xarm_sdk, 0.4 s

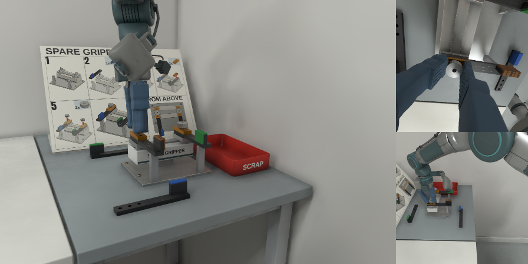R 646 -342 103, -12 0 -99, -99 -6 12, 24. Base. Camera -23 -195 280, 89 -38 -26, -39 -92 3
arm.set_servo_cartesian([646.5, -342.4, 103.4, 173.4, 0.2, -86.5])
arm.set_gripper_position(227)
base.move(0.0, 0.0, 0.0)

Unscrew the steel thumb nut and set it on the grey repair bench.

arm.set_servo_cartesian([650.2, -350.6, 103.8, 173.1, -0.3, -40.9])
arm.set_gripper_position(0)
base.move(0.1, 0.0, 0.0)
